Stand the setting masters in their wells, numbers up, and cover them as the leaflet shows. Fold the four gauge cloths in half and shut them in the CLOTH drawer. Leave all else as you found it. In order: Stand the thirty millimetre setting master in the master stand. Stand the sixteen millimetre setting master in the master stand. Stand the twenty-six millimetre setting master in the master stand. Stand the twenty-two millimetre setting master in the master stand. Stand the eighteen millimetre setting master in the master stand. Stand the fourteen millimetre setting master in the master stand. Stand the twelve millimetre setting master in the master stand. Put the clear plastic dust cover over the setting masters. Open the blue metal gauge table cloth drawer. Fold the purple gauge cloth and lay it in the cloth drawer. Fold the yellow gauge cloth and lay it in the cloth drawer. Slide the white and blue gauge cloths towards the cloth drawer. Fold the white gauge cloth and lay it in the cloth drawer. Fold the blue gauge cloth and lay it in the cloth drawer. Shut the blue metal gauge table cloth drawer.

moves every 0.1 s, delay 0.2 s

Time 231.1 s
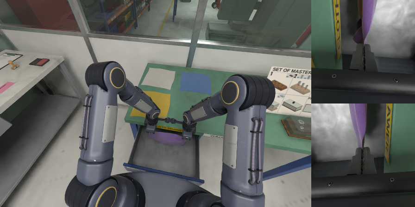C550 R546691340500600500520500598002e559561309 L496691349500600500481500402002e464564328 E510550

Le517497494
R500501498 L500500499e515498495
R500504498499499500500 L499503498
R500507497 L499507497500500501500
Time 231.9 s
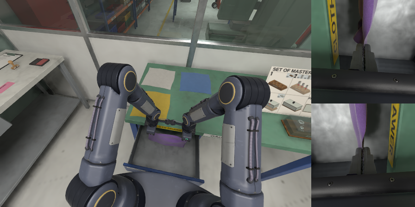C550 R545695338500600499519501598002e558564311 L496695348499600500481500402002e474565326 E510550

R498511491 L498510490
R498510489 L498510488
R498509488 L498509488
R497509488 L497509488
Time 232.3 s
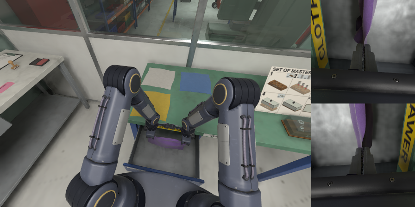C550 R545701335500600499519501598002e555567313 L496701344500600500481500402002e477568327 E510550

R497509488 L497509488
R498510488 L498509489
R498510488 L498510488
R498509488 L498510488
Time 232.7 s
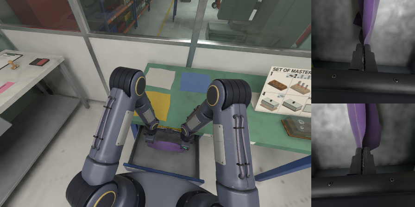C550 R544705330500600499519501598002e552570315 L495705340499600500481500402002e481570328 E510550

R498509488 L497510488
R498510489 L497509489
R498510488 L498510488
R498509488 L498509488
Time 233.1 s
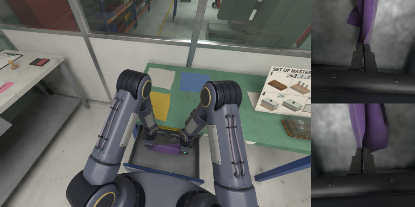C550 R543710325500600499519501598002e548573317 L493710334500600500481500402002e485573328 E510550

R498510488 L497510488
R498510489 L497510489
R498510488 L498509489
R497509488 L498509488
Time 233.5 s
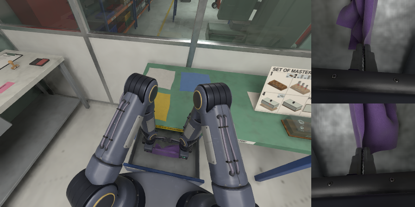C550 R542715320500600500519501598002e543577318 L492715330500600500481500402002e491577328 E510550

R497509488 L498510488
R498510488 L497510488
R498510489 L497509489
R498509488 L498509489
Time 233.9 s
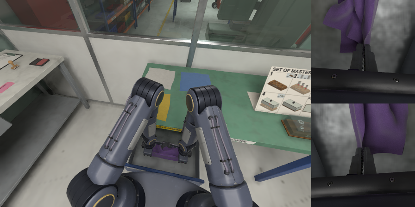C550 R541719315500600499519501598002e538582320 L491719325500600500481500402002e496582327 E510550

R498508489 L498508490
R498507491 L498507490
R498506493 L498506492
R499504495 L499504495
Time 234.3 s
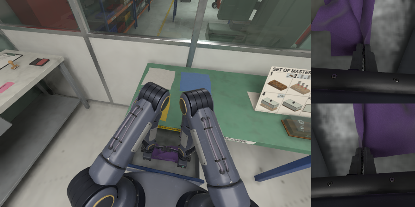C550 R540722311500600499519501598002e534586321 L491722321500600500481500402002e501586326 E510550

hold
R500500498 L500500498
hold
hold
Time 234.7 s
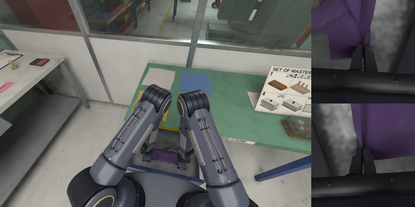C550 R540723310500600500519501598002e533588321 L491723320500600500481500402002e502587326 E510550

hold
R500500499500500499522 L499499500500500500522
hold
L500500499
hold
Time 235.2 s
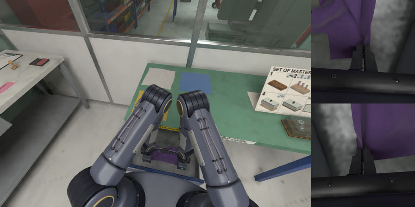C550 R540723310500600500519500598002e532588320 L490723320500600500481500402002e502587326 E510550

hold
R500499500
hold
hold
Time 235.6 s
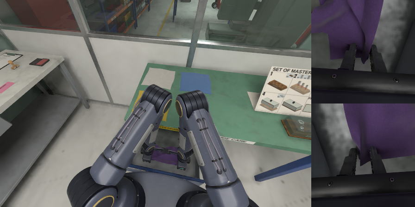C550 R540723310501600499519500598024e532588320 L491723320500600500481500402024e502588326 E510550

R500493499 L500492500
R500486499 L500484500
R500479499 L500477500
R502474500 L499473502
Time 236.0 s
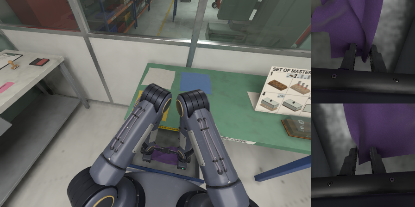C550 R540719310501600499519500598024e533584319 L491719320499600500481500402024e501584325 E510550

R504473502 L497472508
R507474504 L496474513
R510476506 L495477517
R513477507 L495478519
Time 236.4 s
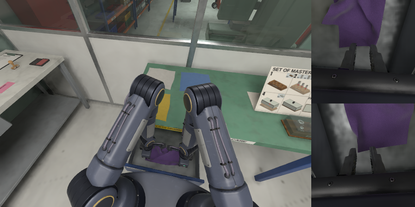C550 R542709311501600500519500598024e538573315 L490709324500600500481500402024e492572324 E510550

R513478507 L495478519
R511480506 L495481516
R508485504 L496486512
R506489503 L498490509
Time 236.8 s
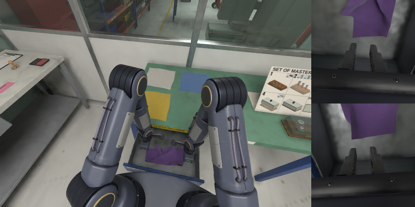C550 R547700315500600500519500598024e549563310 L487700331500600500481500402024e479564324 E510550

R503495501 L499495505
R501498500
L500499499
hold
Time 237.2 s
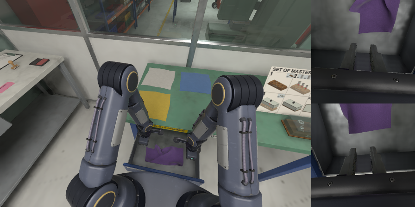C550 R549697315501600499519501598024e552561308 L487697334500600500481500402024e475562324 E510550

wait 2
L501501499500497500512
L502502500500493500500
L504503501500489500500
L504503501500486500500
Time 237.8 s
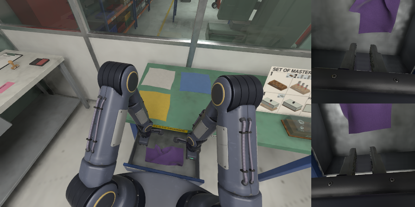C550 R549697315501600499519500598024e552561308 L487698334499600500486500401033e476562324 E510550

L505504500500486500500
L505504500500486500500
L505503501501485500500
L504503501501485500500
